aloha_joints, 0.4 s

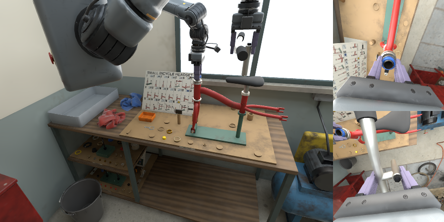R joints 138 30 -131 96 -73 38 -73, 514 -240 539, 0 0 -100, 64 -77 0, 61. L joints 110 4 -116 84 -68 22 -61, 508 1 376, 0 0 -100, -77 -64 0, 35. Torso joints 521. Base. Camera -79 -694 698, 42 75 -50, 85 -52 -6
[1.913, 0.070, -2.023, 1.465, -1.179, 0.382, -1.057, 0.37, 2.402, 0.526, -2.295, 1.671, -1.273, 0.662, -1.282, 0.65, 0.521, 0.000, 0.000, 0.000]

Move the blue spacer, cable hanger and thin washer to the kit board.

[2.007, 0.118, -2.002, 1.531, -1.211, 0.446, -1.050, 0.00, 2.403, 0.525, -2.294, 1.669, -1.273, 0.664, -1.283, 0.54, 0.522, 0.000, 0.000, 0.000]
